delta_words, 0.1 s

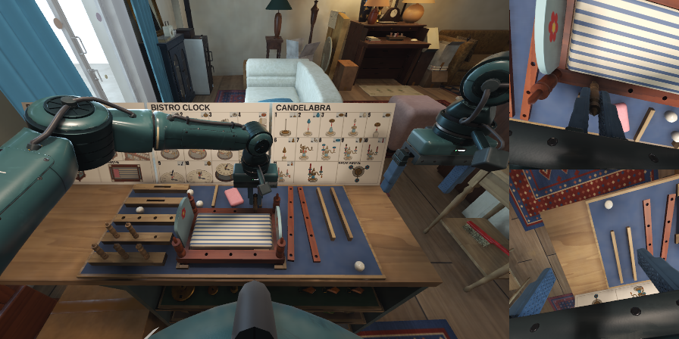R 331 297 288, 1 100 0, -100 1 2, 110. L 2 452 381, 0 100 0, -100 0 0, 13. Base. Head 0 41. Camera 562, 0 66 75, 100 0 0

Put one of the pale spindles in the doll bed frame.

R away 1 L down 7 away 1 tipaway 0 close 13 B500500500 E499499
